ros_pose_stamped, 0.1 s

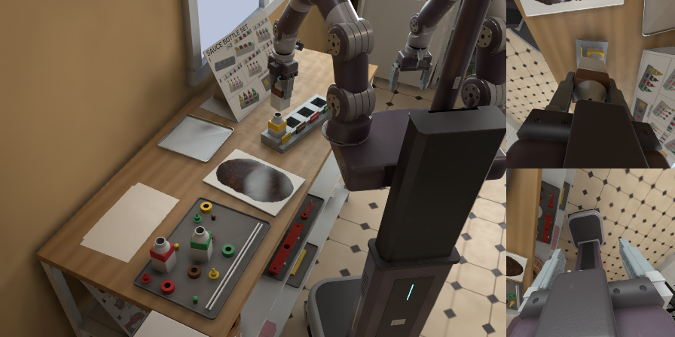R 335 -100 262, 0 0 -100, 0 -100 0, 94. L 394 313 235, 0 2 -100, 84 55 1, 53. Base. Camera -969 576 1165, 73 -9 -68, -12 -99 0
right_pose: {position: {x: 0.3354, y: -0.1002, z: 0.2617}, orientation: {x: 1.000, y: 0.000, z: 0.000, w: 0.001}}
right_gripper: {position: 0.0940}
left_pose: {position: {x: 0.3942, y: 0.3131, z: 0.2353}, orientation: {x: -0.474, y: -0.880, z: -0.009, w: 0.003}}
left_gripper: {position: 0.0535}
base: {forward: 0.0000, left: 0.0000, turn_left: 0.000}

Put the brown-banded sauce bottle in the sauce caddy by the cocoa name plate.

right_pose: {position: {x: 0.3356, y: -0.1004, z: 0.2616}, orientation: {x: 1.000, y: 0.000, z: 0.000, w: 0.001}}
left_pose: {position: {x: 0.4375, y: 0.2775, z: 0.2103}, orientation: {x: -0.443, y: -0.896, z: -0.006, w: -0.002}}
left_gripper: {position: 0.0435}
base: {forward: 0.0001, left: 0.0001, turn_left: 0.000}
